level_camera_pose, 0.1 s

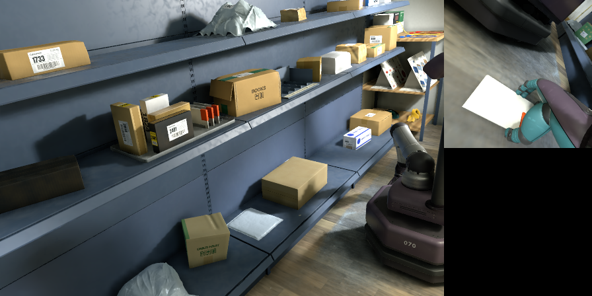R 973 1243 1875, -2 100 2, -71 0 -70, 72, tips 14 8 124, 24 94 125, 7 96 126, -10 40 60, -21 40 54. Base. Camera 1258, -4 39 92, 99 10 0
R743811719498600502429500430072t500500500i500500500m500500500r500500500l500500500 B500500500

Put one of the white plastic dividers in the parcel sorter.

R743809719498600503429500430044t502524497i499482500m500491500r500501497l500500499
